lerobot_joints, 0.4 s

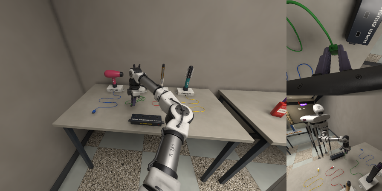R joints 56 95 -80 70 97 -99 -72, 822 -196 104, 1 11 -99, -100 4 -1, 17. Torso joints 521. Base. Camera 252 -34 552, 77 -32 -55, -39 -92 0
{"j1.pos": 56.1, "j2.pos": 94.7, "j3.pos": -80.0, "j4.pos": 70.4, "j5.pos": 97.3, "j6.pos": -98.6, "j7.pos": -71.6, "grip.pos": 15, "t1.pos": 520.6, "forward.pos": 0.0, "left.pos": 0.0, "turn_left.pos": 0.0}

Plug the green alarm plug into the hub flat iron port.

{"j1.pos": 61.1, "j2.pos": 97.8, "j3.pos": -82.0, "j4.pos": 81.0, "j5.pos": 91.1, "j6.pos": -99.7, "j7.pos": -80.1, "grip.pos": 0, "t1.pos": 520.5, "forward.pos": 0.2, "left.pos": -0.1, "turn_left.pos": 0.0}
